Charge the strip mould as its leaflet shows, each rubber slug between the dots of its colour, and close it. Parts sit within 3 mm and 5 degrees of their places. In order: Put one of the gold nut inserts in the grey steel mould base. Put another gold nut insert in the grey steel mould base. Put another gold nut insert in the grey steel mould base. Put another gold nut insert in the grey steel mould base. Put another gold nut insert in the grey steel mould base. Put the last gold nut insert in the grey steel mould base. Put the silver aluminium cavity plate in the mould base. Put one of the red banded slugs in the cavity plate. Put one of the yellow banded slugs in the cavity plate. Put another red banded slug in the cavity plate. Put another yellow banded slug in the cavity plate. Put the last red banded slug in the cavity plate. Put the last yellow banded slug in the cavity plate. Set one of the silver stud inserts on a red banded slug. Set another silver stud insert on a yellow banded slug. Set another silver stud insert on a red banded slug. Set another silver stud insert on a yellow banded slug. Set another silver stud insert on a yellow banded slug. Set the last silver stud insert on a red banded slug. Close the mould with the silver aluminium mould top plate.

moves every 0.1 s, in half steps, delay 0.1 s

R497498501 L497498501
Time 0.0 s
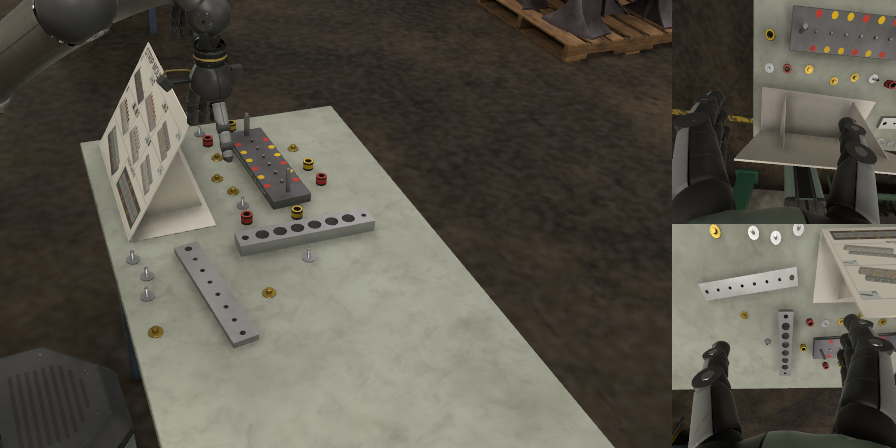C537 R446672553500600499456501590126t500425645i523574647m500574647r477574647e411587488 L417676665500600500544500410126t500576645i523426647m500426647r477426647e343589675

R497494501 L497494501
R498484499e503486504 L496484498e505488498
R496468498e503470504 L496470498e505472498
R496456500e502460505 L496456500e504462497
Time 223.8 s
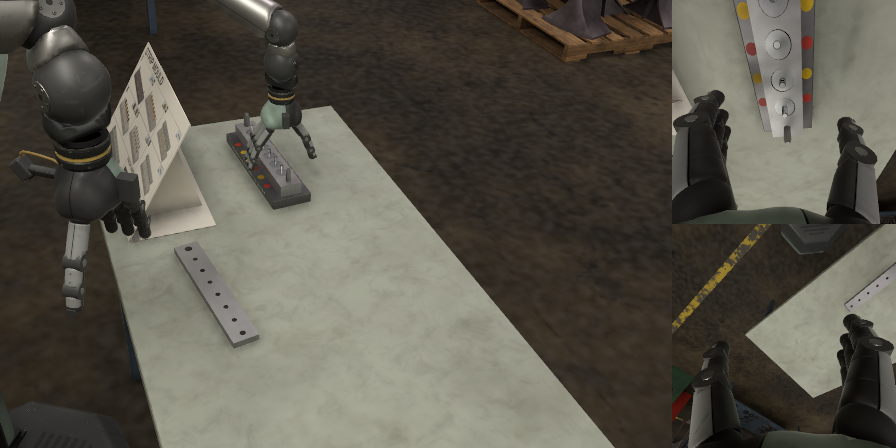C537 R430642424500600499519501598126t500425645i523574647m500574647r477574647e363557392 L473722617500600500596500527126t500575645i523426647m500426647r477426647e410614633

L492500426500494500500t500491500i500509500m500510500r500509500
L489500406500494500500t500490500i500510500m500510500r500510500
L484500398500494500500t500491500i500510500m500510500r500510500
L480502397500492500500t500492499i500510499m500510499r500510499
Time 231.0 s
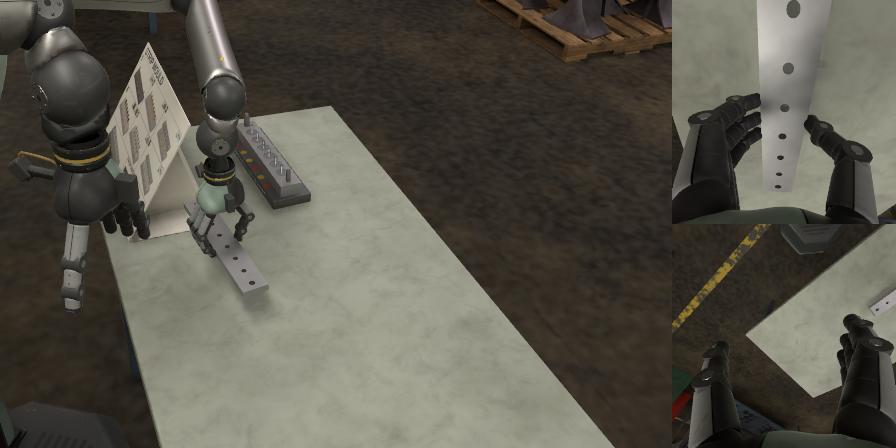C537 R430642423500600500519500598126t500425645i523574647m500574647r477574647e363557392 L450723543501600500587499549046t500532645i523468646m500468647r477468647e430622604

L522460600
L523466601e460474563
L526470604502502501500e458476557
L527476603e461484547
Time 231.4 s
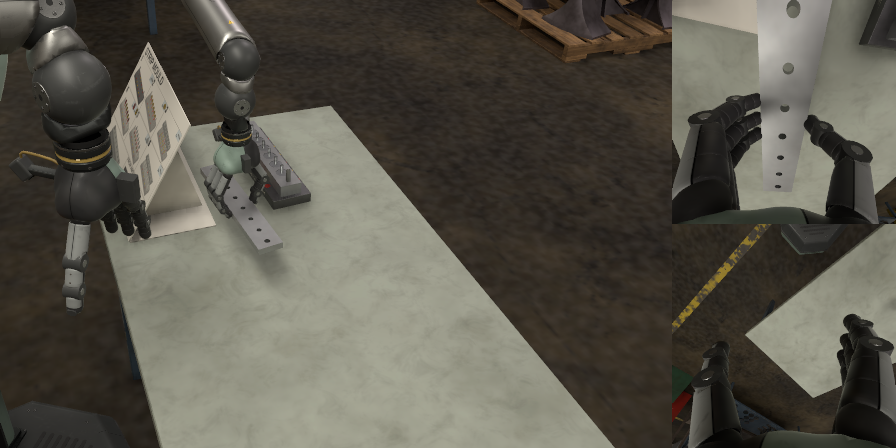C537 R430642423500600500519501598126t500425645i523574647m500574647r477574647e363557392 L455716562500600500587500549046t500532645i523468646m500468647r477468647e421616621

L529480604501502498500e460484545
L527486603501502498500e464488538
L529490604e471494530
L530494602500502500500e480498521
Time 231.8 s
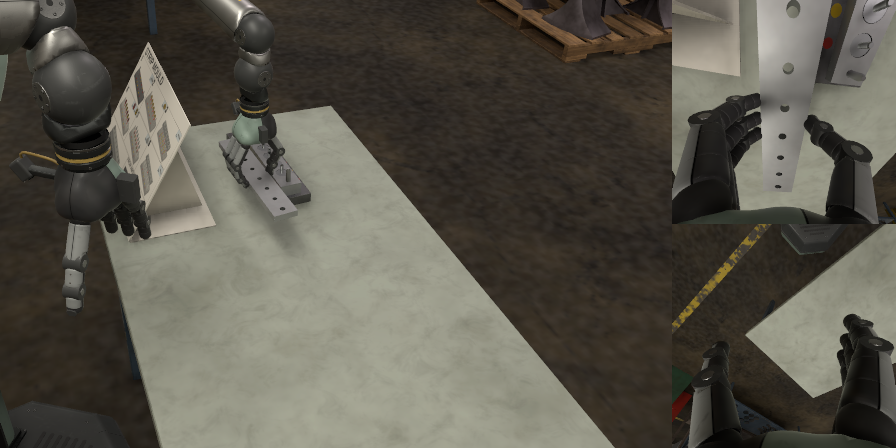C537 R430642424500600499519501598126t500425645i523574647m500574647r477574647e363557392 L462713588500600500588499547046t500532645i523468646m500468647r477468647e412613631

L532496601e484496514
L532500601e489498508
L531504600501502498500e498500504
L531502600
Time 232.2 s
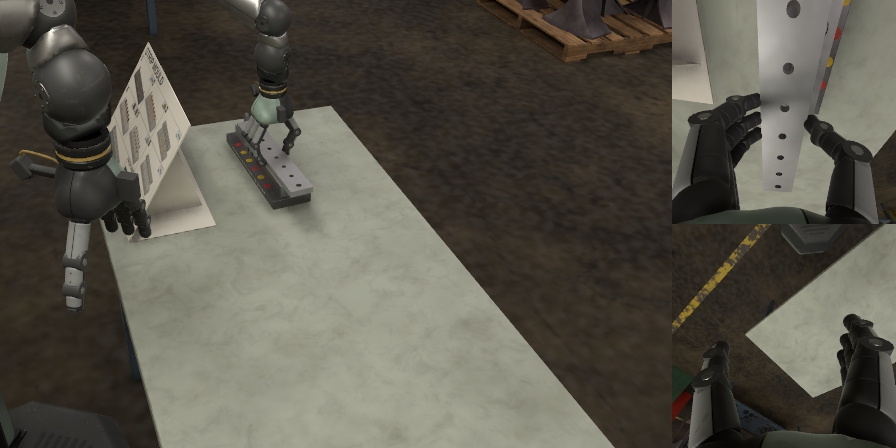C537 R430642424500600499519501598126t500425645i523574647m500574647r477574647e363557392 L470714611500600500589500546046t500532645i523468646m500468647r477468647e407612635

L533500599
L532502598501502498500
L532502598
L527500582
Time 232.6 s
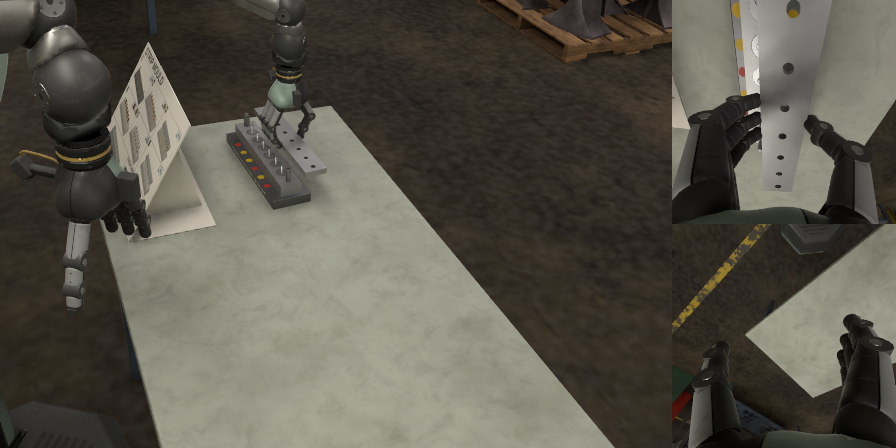C537 R430642424500600499519501598126t500425645i523574647m500574647r477574647e363557392 L476716631500600500589500545046t500532645i523468646m500468647r477468647e408613634

L520498565503502499500
L513496543
L507494529
L503494520
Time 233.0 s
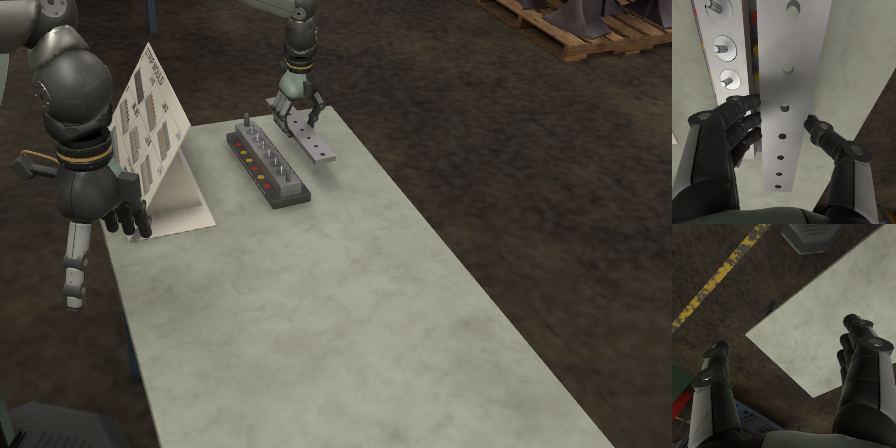C537 R430642424500600499519501598126t500425645i523574647m500574647r477574647e363557392 L482717646500600500590500543046t500532645i523468646m500468647r477468647e414616628

L501494512
L498494504
L497494501
hold
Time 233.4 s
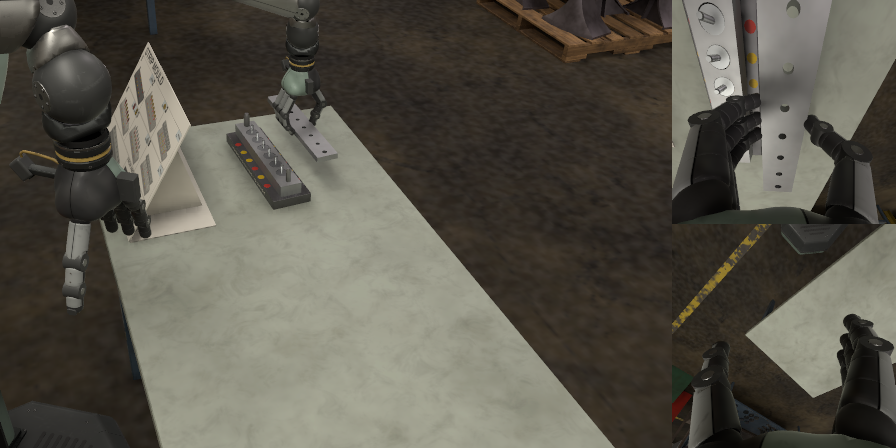C537 R430642424500600499519501598126t500425645i523574647m500574647r477574647e363557392 L483717650500600501590499543046t500532645i523468646m500468647r477468647e417617626

hold
L495492497
hold
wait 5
L472494485
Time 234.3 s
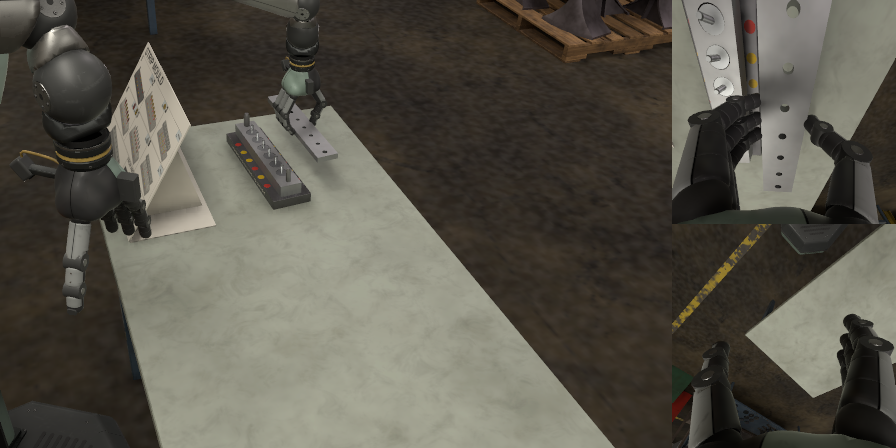C537 R430642424500600499519501598126t500425645i523574647m500574647r477574647e363557392 L483717650500600501590499543046t500532645i523468646m500468647r477468647e417617626

L446494474497500501500
L429492467
L425492462
L431494463497502501500
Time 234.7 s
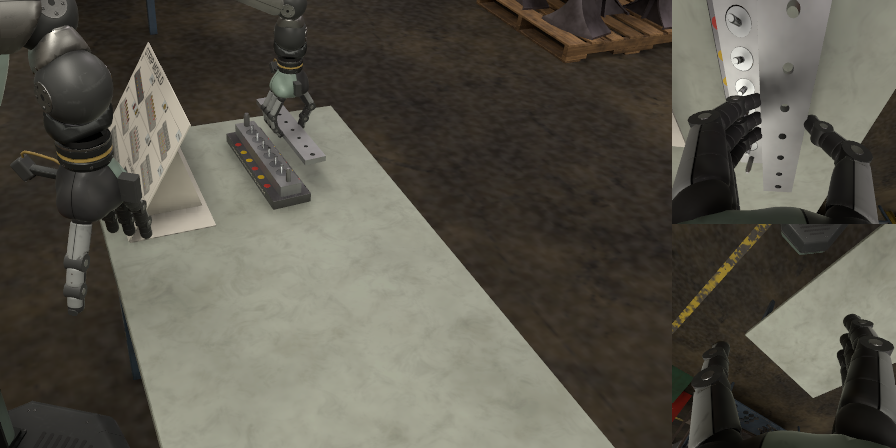C537 R430642424499600499519501598126t500425645i523574647m500574647r477574647e363557392 L476717646500600500590500544046t500532645i523468646m500468647r477468647e406615636

L446498469496502500500
L469506481
L488510493
L496510498e510498494
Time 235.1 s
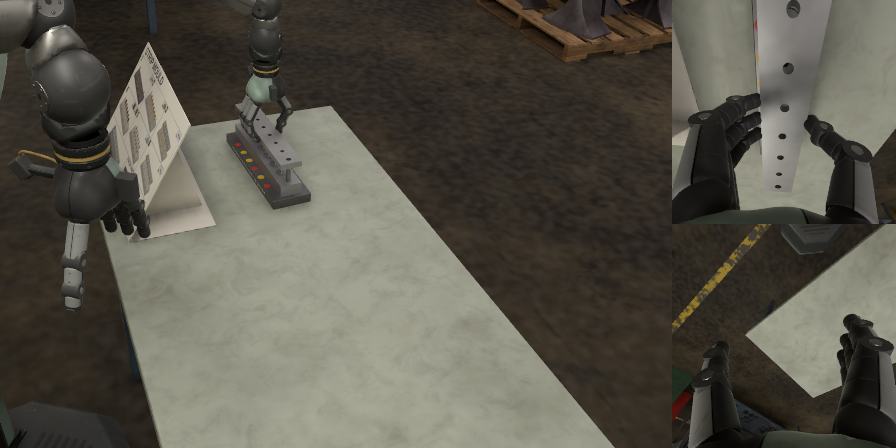C537 R430642424500600499519501598126t500425645i523574647m500574647r477574647e363557392 L463718639501600498590500543046t500532645i523468646m500468647r477468647e396614643

L496508498
L497506496
L495510497
L496514498
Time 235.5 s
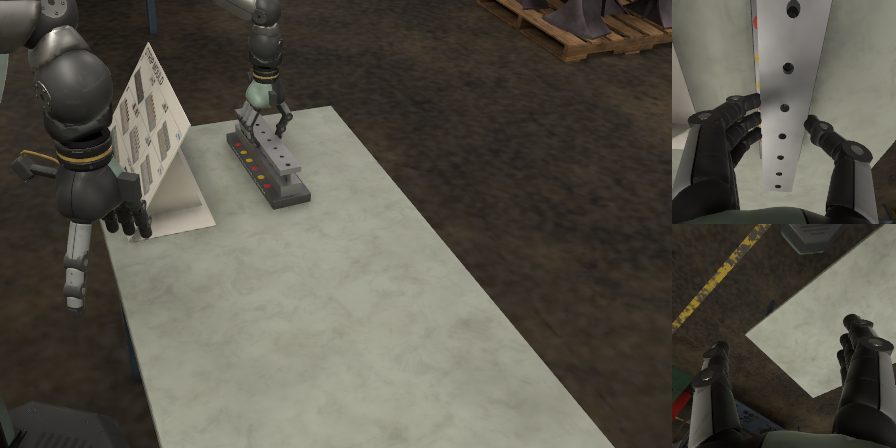C537 R430642424500600499519501598126t500425645i523574647m500574647r477574647e363557392 L463721639500600498590501543046t500532645i523468646m500468647r477468647e397614643

L496518498
L496516498
L496510498
L496506498
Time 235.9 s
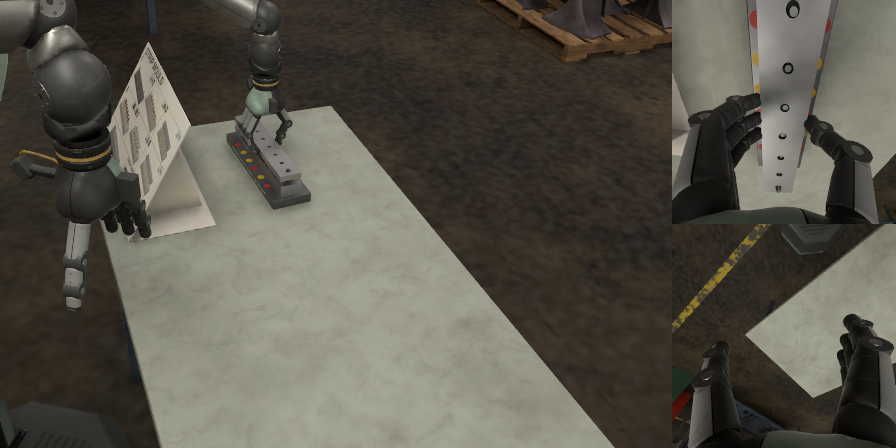C537 R430642424500600499519501598126t500425645i523574647m500574647r477574647e363557392 L462726639500600498590501543046t500532645i523468646m500468647r477468647e398616642

L496506498
L496502498
hold
hold
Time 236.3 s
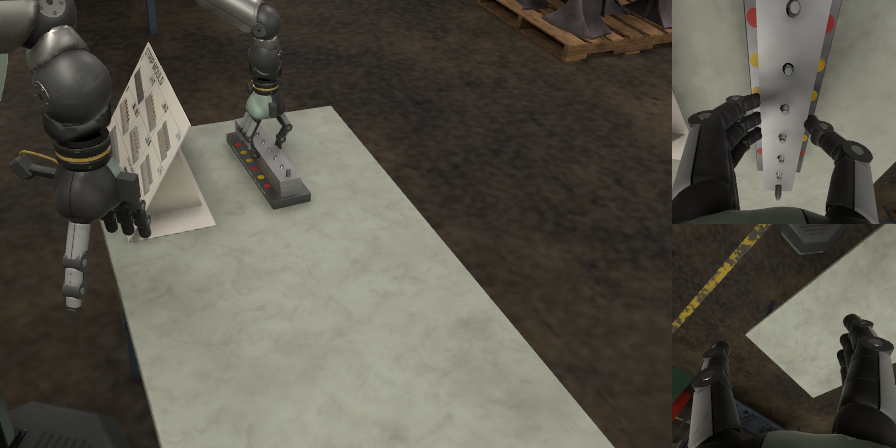C537 R430642424500600499519501598126t500425645i523574647m500574647r477574647e363557392 L462728639500600498590501543046t500532645i523468646m500468647r477468647e399617641

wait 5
L496498498t500485497i500508499m500509498r500509498
L496496498500500500500t500499500i500501500m500501500r500501500
Lt500501500i500499500m500499500r500499500
L498496499
Lt500500499i500499500m500499500r500499500
Li500499500m500499500r500499500
Lt500503500i500495500m500495500r500495500
L498492499t500509500i500492500m500492500r500492500
